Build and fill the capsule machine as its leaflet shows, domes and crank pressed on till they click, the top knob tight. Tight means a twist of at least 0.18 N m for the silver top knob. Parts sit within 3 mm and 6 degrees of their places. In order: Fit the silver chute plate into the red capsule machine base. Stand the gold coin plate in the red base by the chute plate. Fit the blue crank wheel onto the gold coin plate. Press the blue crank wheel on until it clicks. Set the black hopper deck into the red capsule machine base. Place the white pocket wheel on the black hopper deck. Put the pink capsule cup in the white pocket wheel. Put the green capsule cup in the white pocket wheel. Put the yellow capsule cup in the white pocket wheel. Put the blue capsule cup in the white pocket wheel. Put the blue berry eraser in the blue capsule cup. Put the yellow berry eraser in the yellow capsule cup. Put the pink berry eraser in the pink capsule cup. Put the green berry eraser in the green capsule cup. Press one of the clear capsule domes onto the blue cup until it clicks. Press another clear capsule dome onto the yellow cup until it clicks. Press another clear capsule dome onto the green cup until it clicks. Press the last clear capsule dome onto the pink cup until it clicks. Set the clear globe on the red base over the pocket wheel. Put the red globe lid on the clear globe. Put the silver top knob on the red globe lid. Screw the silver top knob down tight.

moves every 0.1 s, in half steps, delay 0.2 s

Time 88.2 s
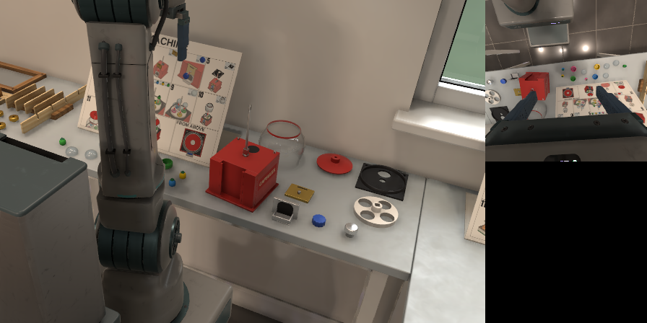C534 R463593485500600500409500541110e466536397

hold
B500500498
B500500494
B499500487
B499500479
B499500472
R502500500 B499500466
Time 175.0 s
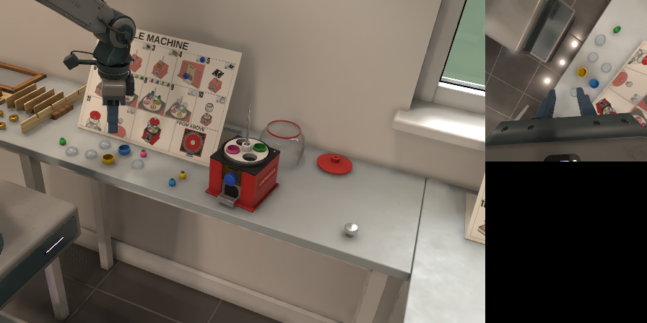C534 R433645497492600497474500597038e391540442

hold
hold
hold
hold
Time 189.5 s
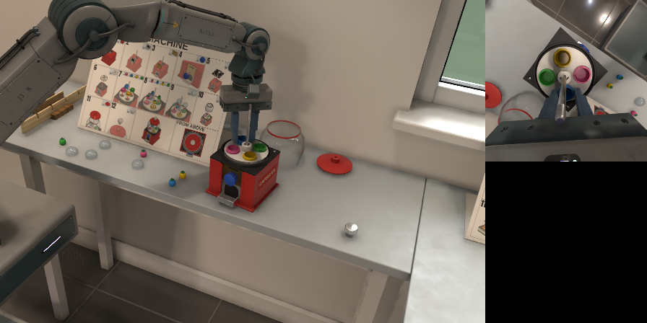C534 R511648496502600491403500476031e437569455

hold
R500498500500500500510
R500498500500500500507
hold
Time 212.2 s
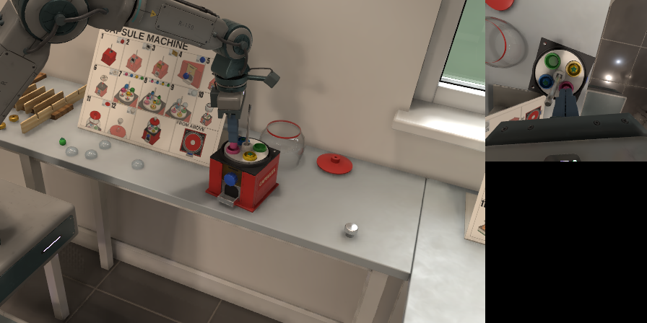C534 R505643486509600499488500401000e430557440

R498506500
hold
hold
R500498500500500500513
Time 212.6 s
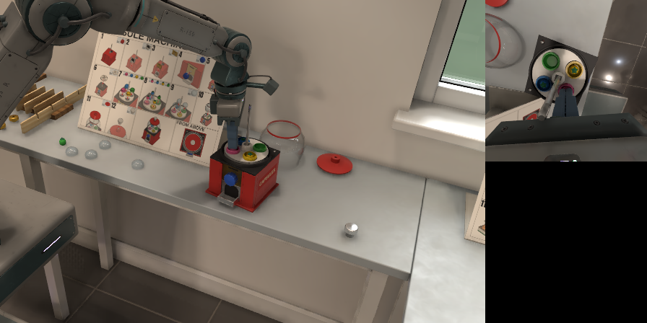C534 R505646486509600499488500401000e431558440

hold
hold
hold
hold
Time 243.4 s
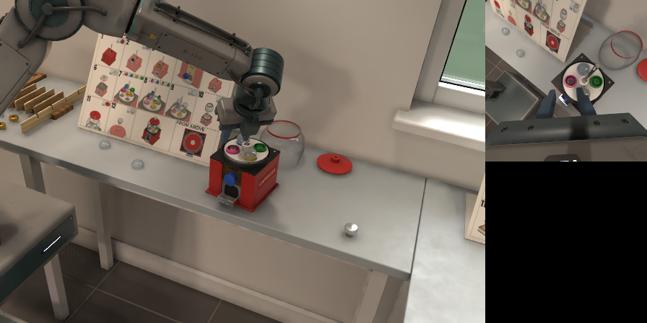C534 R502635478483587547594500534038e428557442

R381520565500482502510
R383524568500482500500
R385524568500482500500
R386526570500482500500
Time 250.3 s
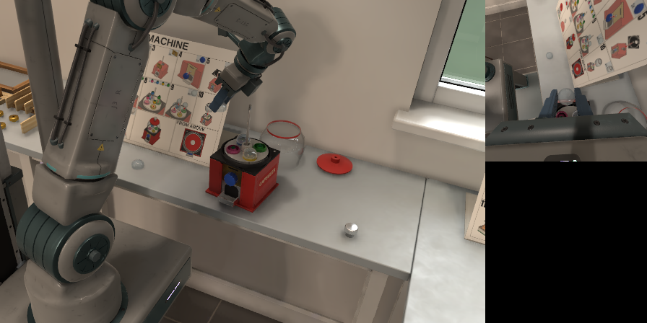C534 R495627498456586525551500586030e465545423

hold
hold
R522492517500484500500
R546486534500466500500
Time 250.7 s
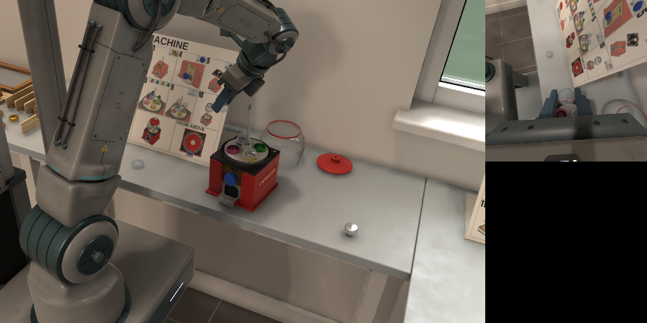C534 R496627498456586525551500586030e466545423

R572492537500452500500
R582498524500448500500
R587508495500448500500
R584522470500450500500
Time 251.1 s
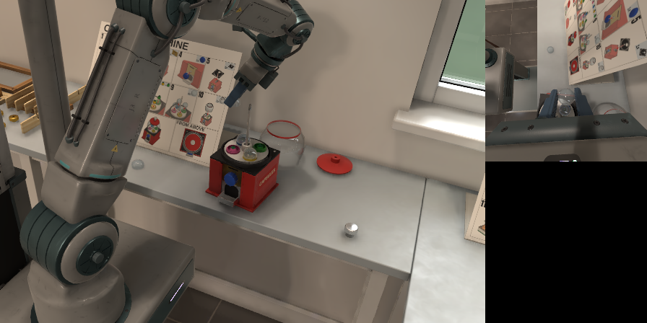C534 R504626503452587516533501595030e475551431

R572538445500454500500
R553548434500462500500
R529552449500476500500
R514548472500488498500
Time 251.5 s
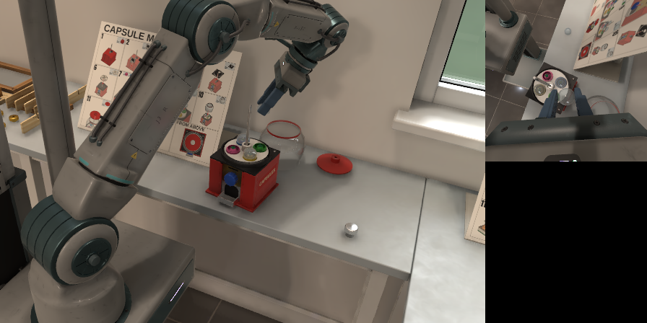C534 R521629498450586499498501600030e488563439

R503530490
R500512498
hold
hold
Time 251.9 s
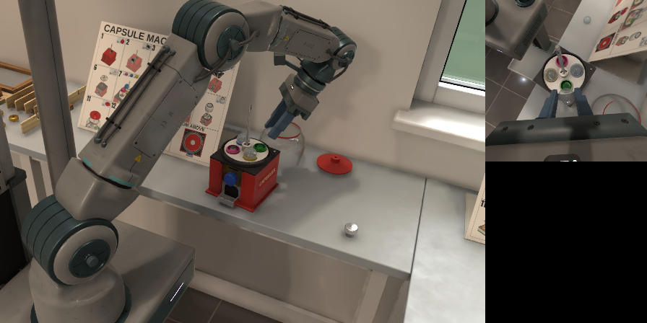C534 R525639491450587493486500599030e491564438

hold
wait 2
R486508496500498500500
R472520494
R468524496
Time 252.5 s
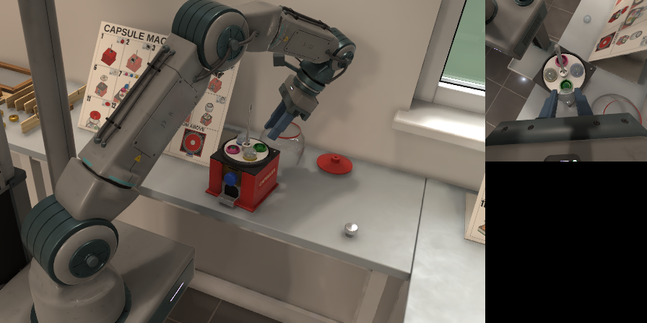C534 R525639491451587493486500599030e491564438

R474522497
R486516496
R494510497
hold
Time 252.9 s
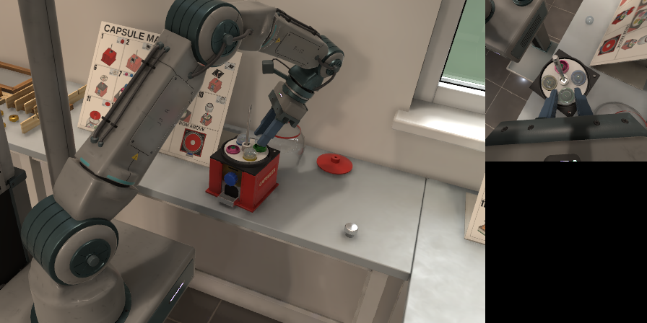C534 R519644490451587492485501599030e489562437

R500502500
hold
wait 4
R500512498
R500524498
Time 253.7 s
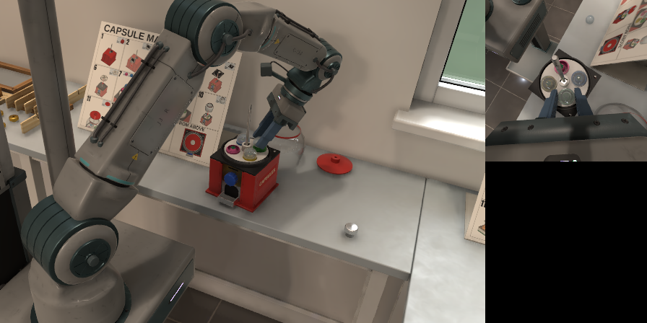C534 R519645490451587492485500599030e489562437

R500524500
R500516500498500500500
R498520500
R496520499
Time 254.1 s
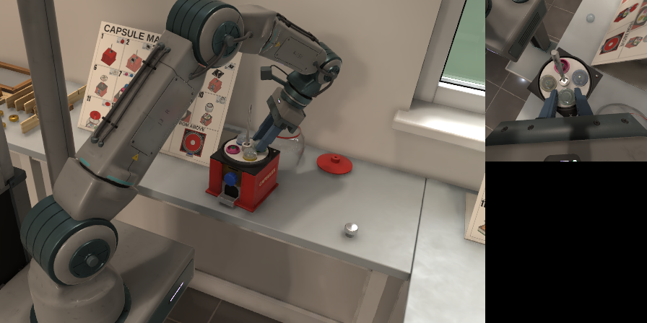C534 R519647490450587492485500599030e489563438

hold
hold
R496510499
R496502499500500500510
R496500499500500500508
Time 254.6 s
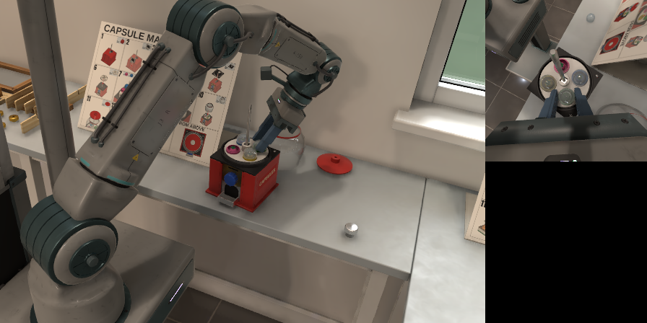C534 R519647490450586492486501599030e489563438

hold
hold
hold
hold
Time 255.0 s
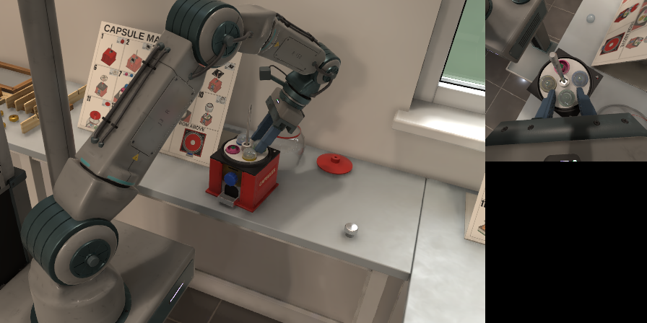C534 R518647490450586492485501599038e489563438

hold
R500476500
R496454498
R476434495
R449432491500502500500e453458476
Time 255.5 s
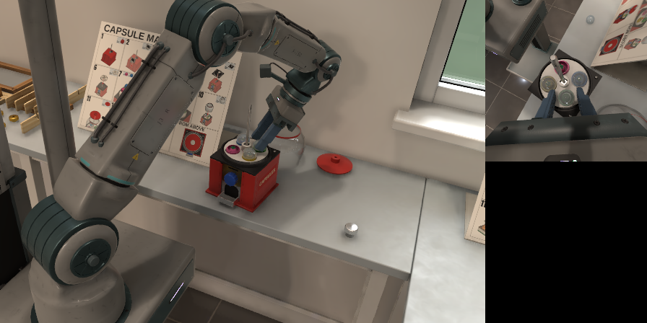C534 R518644490450587492486501599038e489562438

R415434487
R391446486500502500500
R378468495
R372492508500498502510
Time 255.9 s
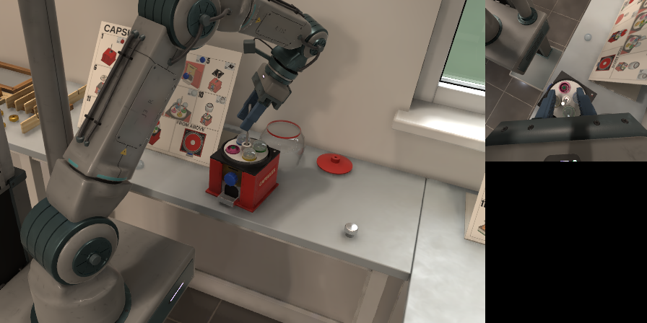C534 R506631488451587493487501599038e480554432

R374518524500494502500
R379538533500492500500
R386554538500490500500
R390564540500490500500
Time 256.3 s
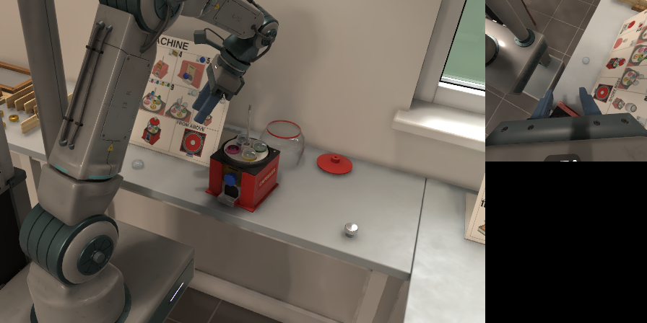C534 R480631491451587492484501599048e467547427

R398572541500490502500
R402578540500490502500e483524554
R411586535502492500500
R423592533502492500500
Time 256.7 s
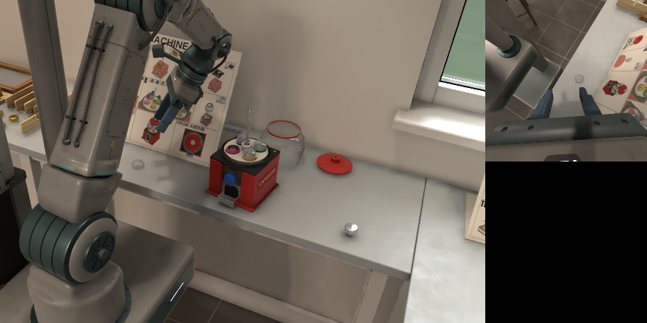C534 R459644500451586488477501597048e464549433

R449584522
R474570511
R492540503
hold
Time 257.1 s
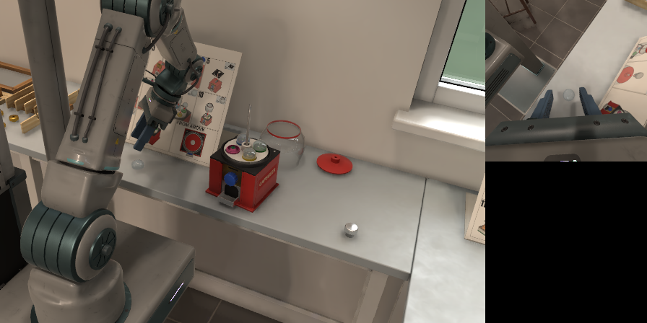C534 R445662506451586486473501596048e462556446

hold
hold
R500500498
R500504498
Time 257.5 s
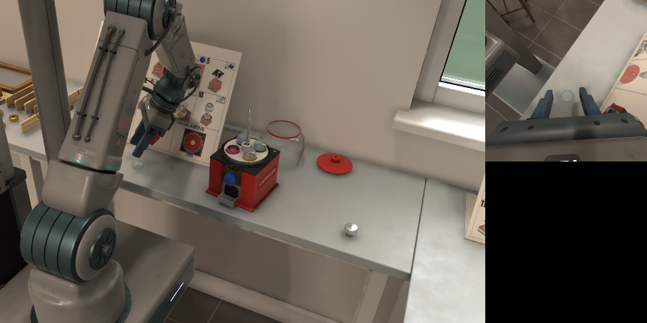C534 R445665506451586486473500596048e463558448

R500528500
R500554502
R500558502
R500542500500500498500
R500522498
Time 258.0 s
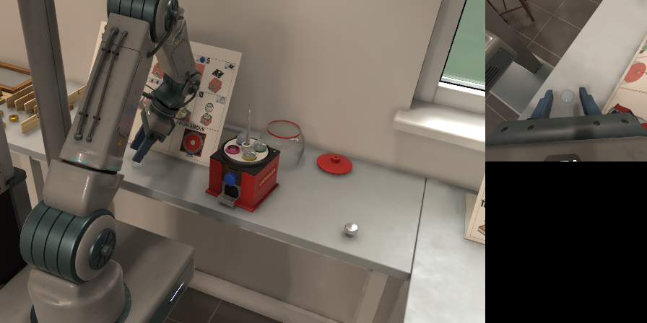C534 R445671506451586486473500596048e464560451

hold
hold
hold
R500500500500500500460
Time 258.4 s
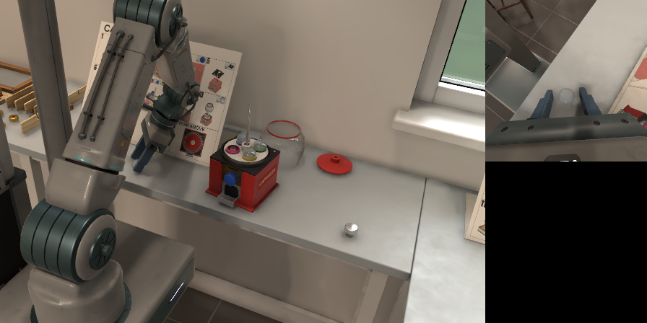C534 R445677506452587486473500596048e465563454

R500500500500500500460
R500500500500500500469
hold
hold
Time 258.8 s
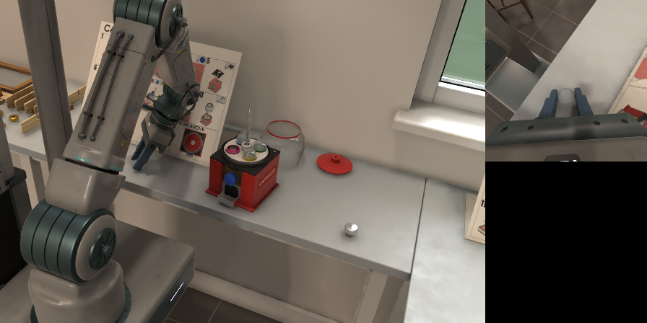C534 R445676506452587486473500596031e465563454

hold
R504470499500494500500
R510440497500486500500
R529418496500464500500
R549418492500438500500
R566428490500418500500
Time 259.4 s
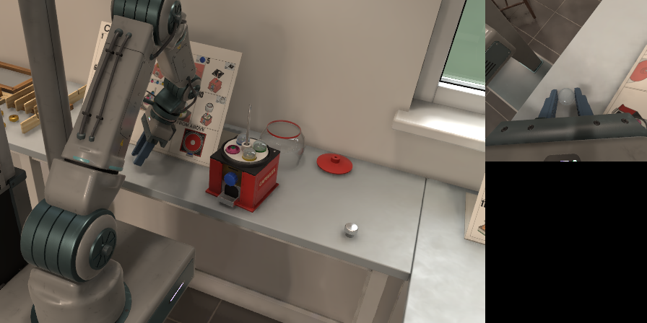C534 R446671506453587484469500595031e464560451

R572442485500410500500e502510512
R574452485498406500500e498512514
R574456485498404500500
R574460485500404500500
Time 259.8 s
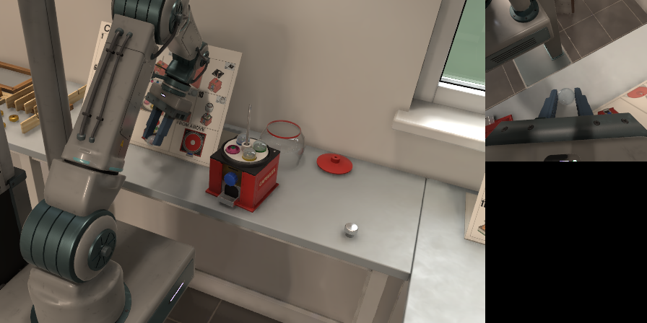C534 R457656504466587464426500567031e465560451

R574462485500404500500
R574462485500404498500
R574462487500404498500
R572464485500404498500
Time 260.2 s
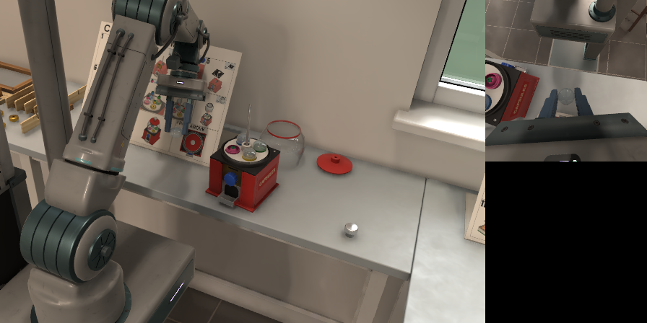C534 R473647500496587450400500507031e465560450

R568464487500404500500
R565466484500404500500
R563468484500404500500
R557472479502404500500
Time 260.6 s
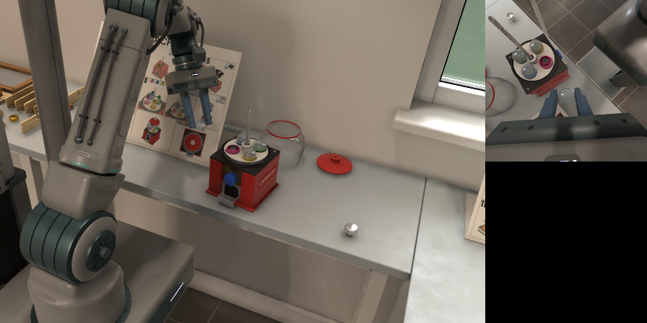C534 R487640498529587459418500443031e464553441

R548476474502404500500
R531488464500410498500
R513502457500422498500
R500522466500446500500
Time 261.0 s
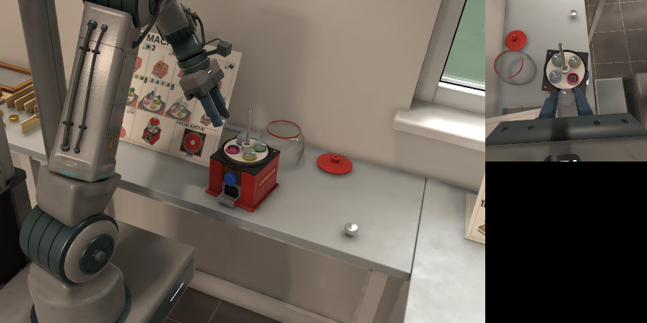C534 R499634493548587487472500404031e460544423

R497532477500470502500
R497526492500488502500
R499510496
R498500498500500500500
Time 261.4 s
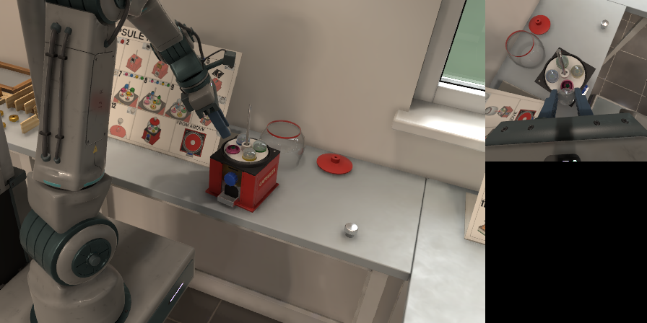C534 R500637486549587507513500401031e454539411

hold
hold
hold
hold
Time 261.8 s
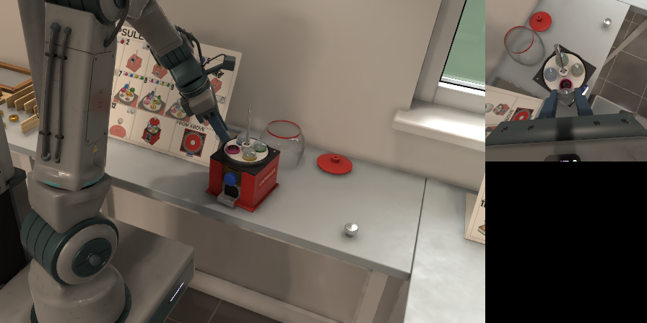C534 R500639486549587507515500401031e454539410

R516512502
R530522506
R533526506
R528522504500500498500
R516516502
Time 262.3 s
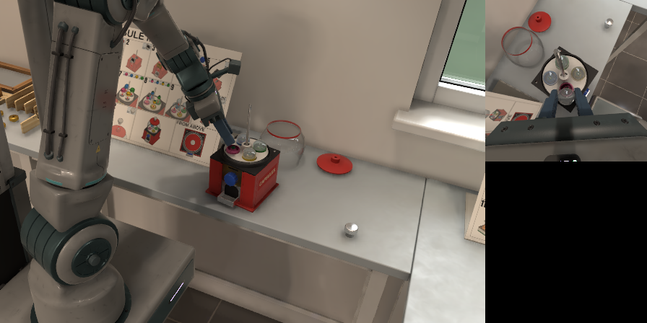C534 R504642486549587507515500401031e456540412

R506512501
hold
hold
hold
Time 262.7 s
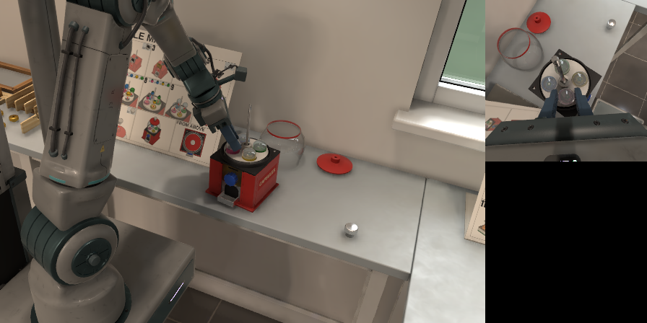C534 R507645487550586507515500401031e459541415

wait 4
R500512500
R500524500
R502522500
R502518498
R502520500
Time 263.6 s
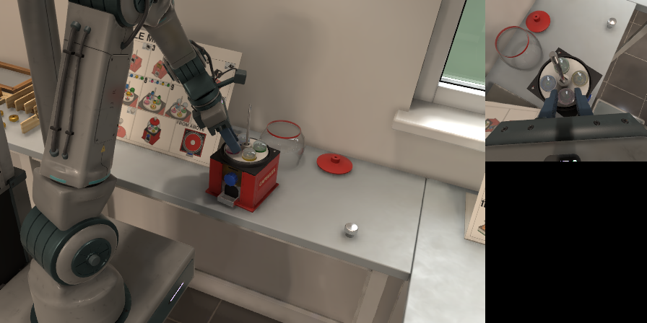C534 R507646487550586507515500401031e460541416

R504522501
hold
hold
hold
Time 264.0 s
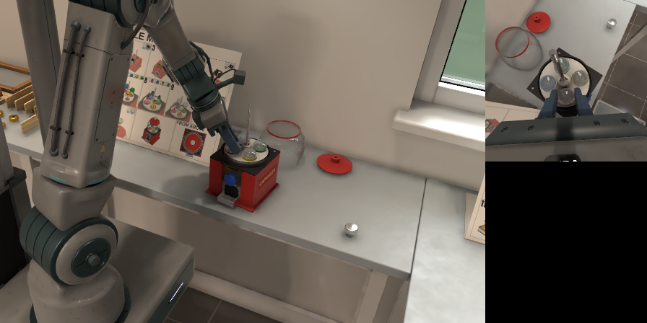C534 R507647487551586508515500401031e460541416

R502512500
R502502498499500504510
R502500498500500502507
hold
hold
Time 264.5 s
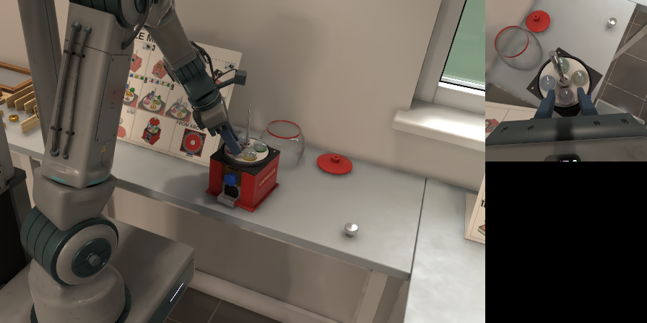C534 R507647487550587507515500401041e460541416

hold
hold
R500478502
R497458506499500504500
R485448522498502512500
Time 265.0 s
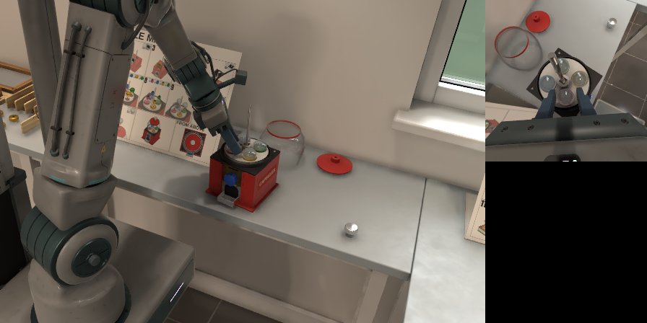C534 R507646487550586507515500401038e460541416

R476454545497502520500e503504510
R487464569495502526500
R508474582494502530540
R545484588496502532540
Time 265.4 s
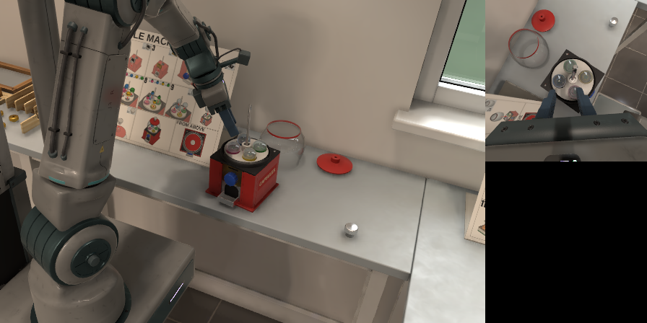C534 R504637493542591506514500401038e459541414

R577490590496502534540
R600498583496502532532
R609508578496502530500
R606524568499502526500
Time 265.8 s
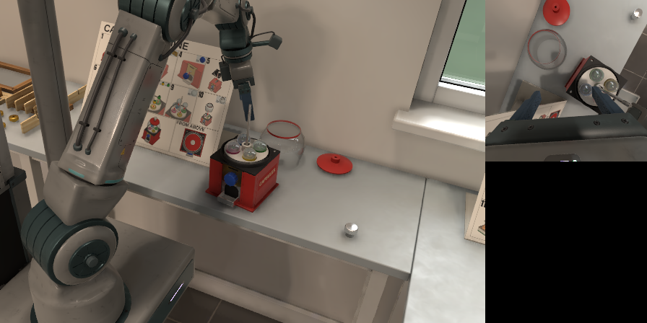C534 R515633511520598502512499401108e474549427

R594538556499502522500
R564548536500502514500
R534546518501502506500
R511528507
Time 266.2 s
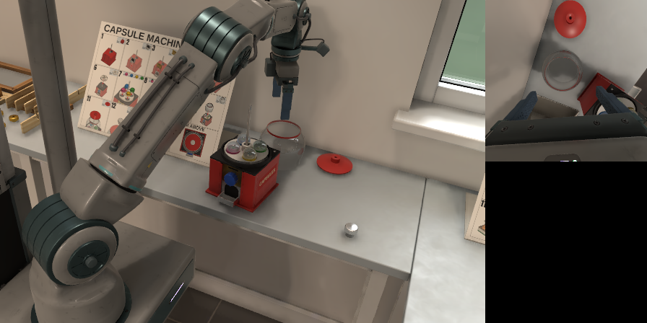C534 R535639523502600500511500401110e494570443

R504510501
hold
R500498500500500500500
R500500500
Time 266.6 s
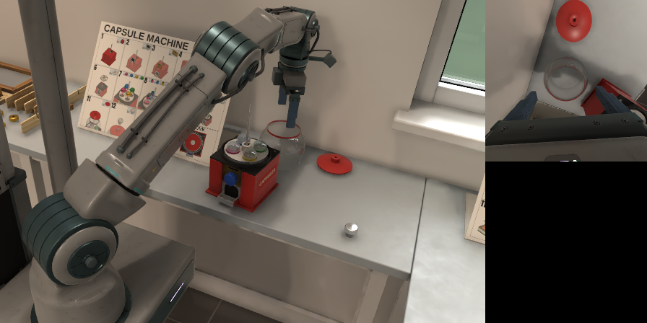C534 R538644524500600500510500401110e498577447

hold
R498504500
R500528500
R500554502
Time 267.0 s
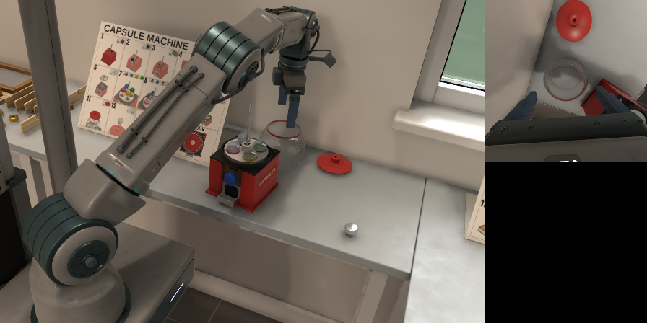C534 R538644524500600500510500401110e498577447

R502558500
R500542500
R500522500
hold
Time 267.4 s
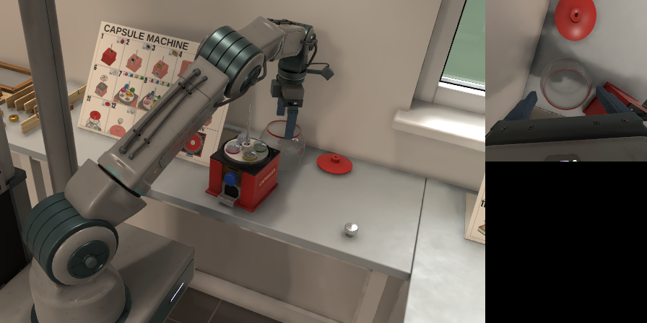C534 R538654525500600500510500401110e499579447

R500500500
hold
R500500500500500500469
hold
hold
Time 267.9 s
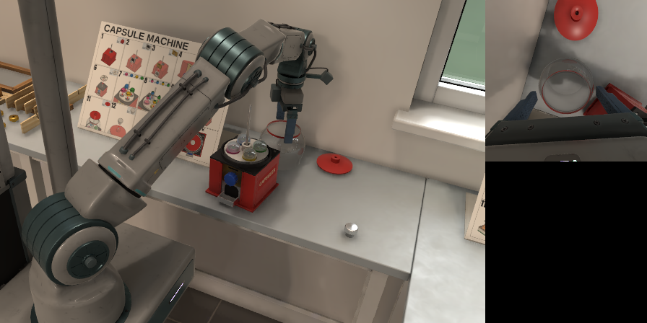C534 R538656525500600500510500401110e499580448

hold
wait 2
R498468498
R497432496
R492390487
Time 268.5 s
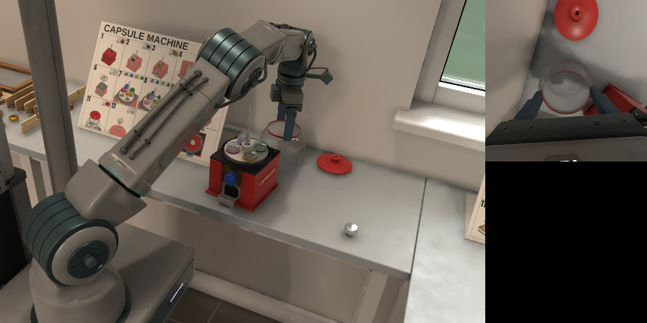C534 R538656525500600500510500401087e499580448

R485372478
R480360469500498500500
R474360464
R471362458
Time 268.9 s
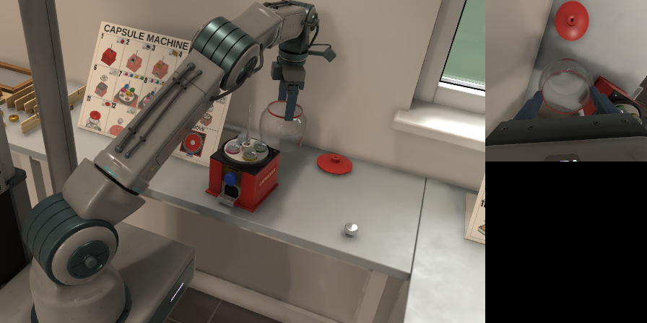C534 R536637523500600500510500401087e496573444

R468366454500498500500
R461374443
R455386430500498500500
R445414412500498500500
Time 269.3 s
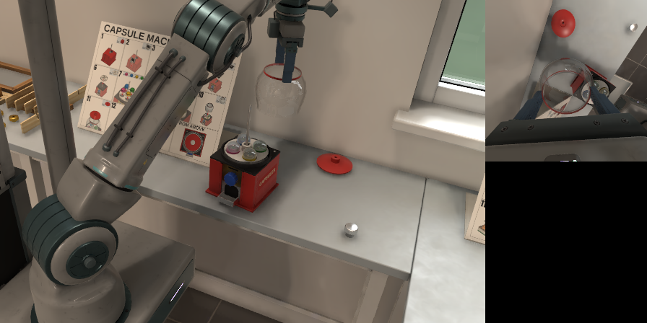C534 R530609515500600501511501401087e490563437

R438446401498496500500
R443486410
R455518428500498502500
R475548459
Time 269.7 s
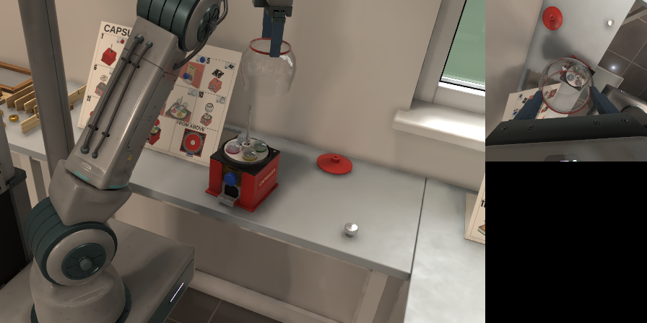C534 R519591498501600501513501401087e478549422

R490566483
R498586498e494498501
R502598500
R500594500
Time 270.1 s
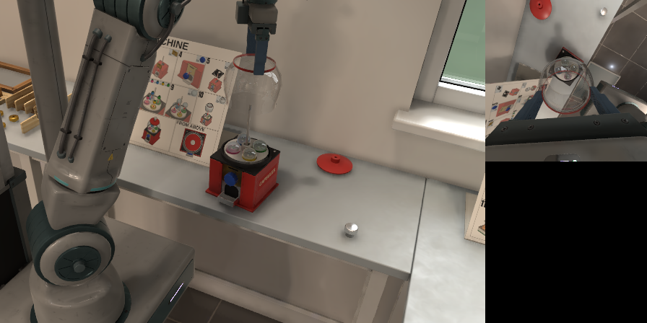C534 R513599488500600501514501401087e470543412

R502580500
R500548500
R500518498
hold
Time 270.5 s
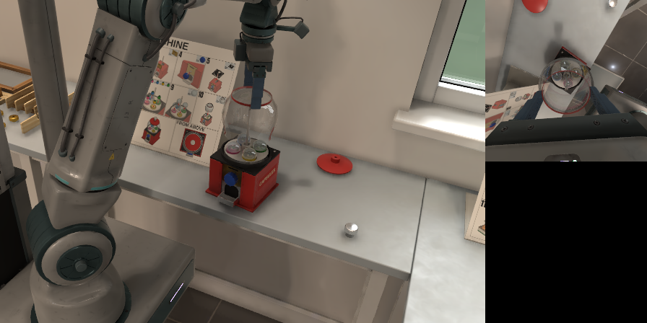C534 R513617488500600500514500401087e471543413

hold
R498514500
R498528500
R498532500
